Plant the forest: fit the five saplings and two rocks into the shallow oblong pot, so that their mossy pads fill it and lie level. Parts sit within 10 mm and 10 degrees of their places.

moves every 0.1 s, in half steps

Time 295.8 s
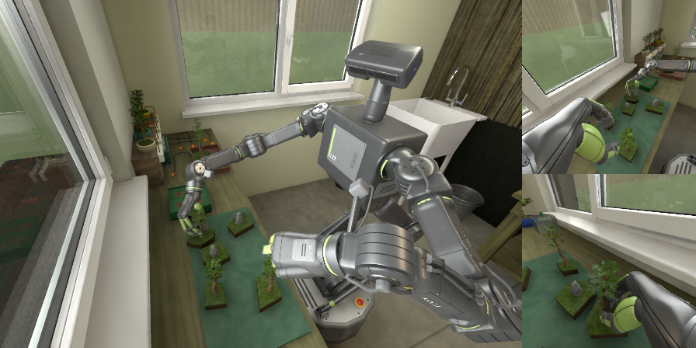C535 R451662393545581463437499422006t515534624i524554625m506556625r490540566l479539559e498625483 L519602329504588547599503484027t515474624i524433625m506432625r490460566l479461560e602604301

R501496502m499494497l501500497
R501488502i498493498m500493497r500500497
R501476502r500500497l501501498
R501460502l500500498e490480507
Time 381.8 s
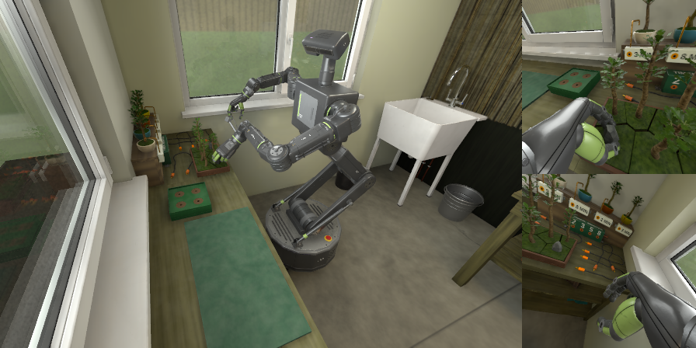C535 R465641609497599486400496493035t515522624i524572625m506572626r490540566l479539559e554588660 L450659512456585528551499586026t515476624i524436625m507432625r490457556l478459551e523623455

L512478493t501508500i500487500r500504503l500502505
L513474491t500504500i500491500m500495500r500501505l500501504
L515472490i500497500r500501503l500501503
L515468490t500499500i500501500m500501500r500499505l501501505
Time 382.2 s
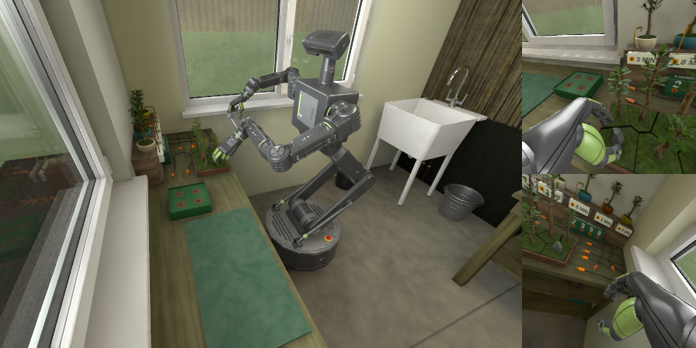C535 R465641609497599486400496493035t515522624i524572625m506572626r490540566l479539559e554588660 L453654511456585528552499586041t515481624i524425626m507425625r490459560l478460555e524622453

L517464489i500501500r500501505l501501504
L516464492l501500504
L512470493r500500502e495484491
L506482494r500500501
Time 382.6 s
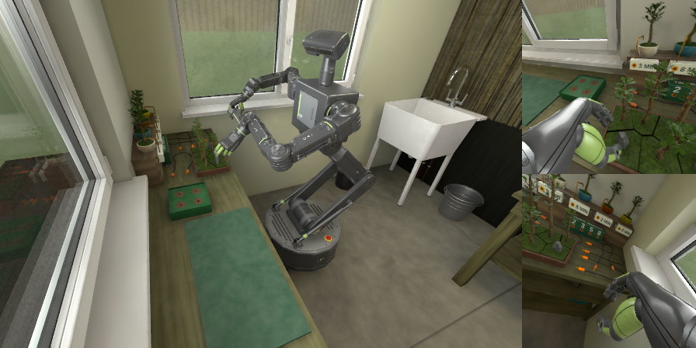C535 R465641609497599486400496493035t515522624i524572625m506572626r490540566l479539559e554588660 L455647509456585528552499586040t515481624i524426626m506426625r490460565l479461559e523619450

L503494496r500500501
hold
hold
L505488497t500512500i500488500m500488500
L511476494t500524500i500476500m500476500
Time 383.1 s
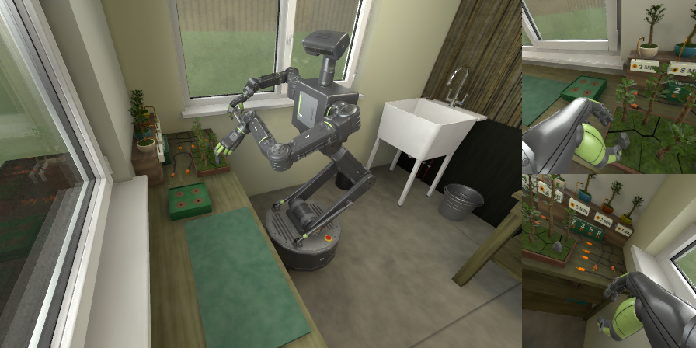C535 R465641609497599486400496493035t515522624i524572625m506572626r490540566l479539559e554588660 L456646509456585528552499586050t515486624i524421626m506420625r490460566l479461560e523618449

L522462486t500530499i500470499m500469500
L533458478
L544464472
L546476471e511480465
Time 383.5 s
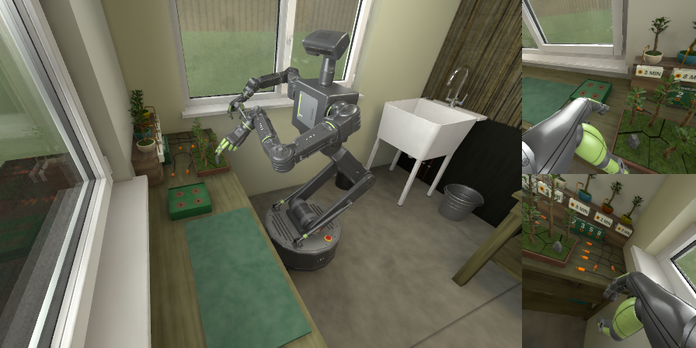C535 R465641609497599486400496493035t515522624i524572625m506572626r490540566l479539559e554588660 L464638504456585528552499586096t515512623i524396625m507394625r490460566l479461560e525616444

L537488476e506474469
L526494484e505482479
L514498492e502492492
Le499494498
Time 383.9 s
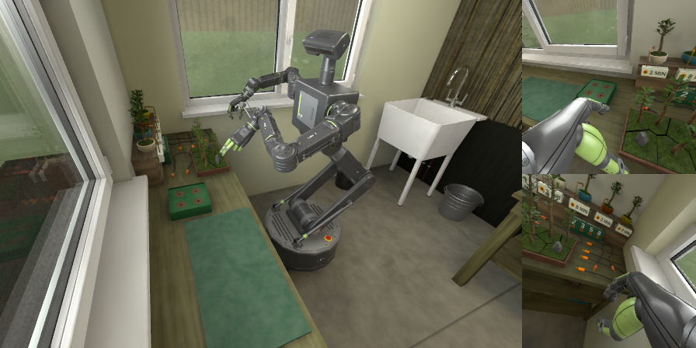C535 R465641609497599486400496493035t515522624i524572625m506572626r490540566l479539559e554588660 L468637501456585528552499586096t515512623i524396625m507393625r490460566l479461560e526613439

hold
hold
L501498497
hold
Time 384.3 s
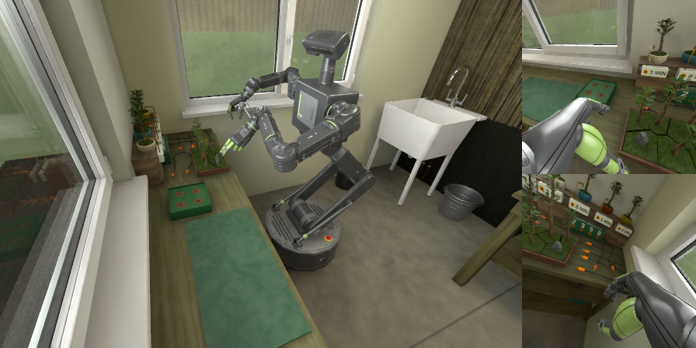C535 R465641609497599486400496493035t515522624i524572625m506572626r490540566l479539559e554588660 L468637501456585528552499586096t515512623i524396625m507393625r490460566l479461560e526612439

hold
hold
hold
hold
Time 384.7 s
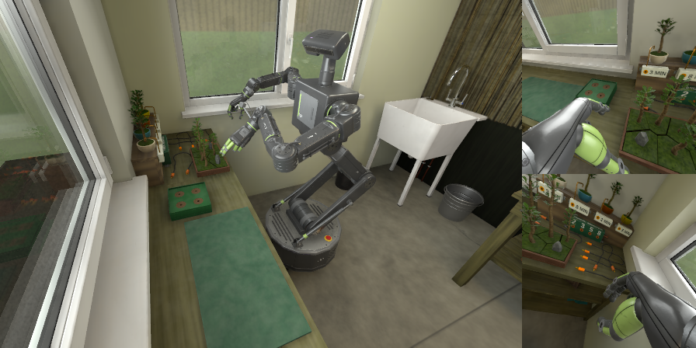C535 R465641609497599486400496493035t515522624i524572625m506572626r490540566l479539559e554588660 L468637501456585528552499586096t515512623i524396625m507393625r490460566l479461560e526612439

done
